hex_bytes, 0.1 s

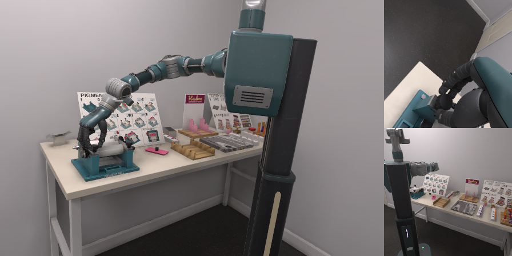R -324 289 795, 1 100 4, -69 3 -72, 21, tips 14 27 125, 24 62 126, 6 63 125, -10 43 56, -22 42 51. Base. Camera 1213, 2 24 97, 100 -9 0

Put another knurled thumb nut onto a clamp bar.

800800800800800800BA47FF7E680080182280180081B7FF800800800800800800800800800
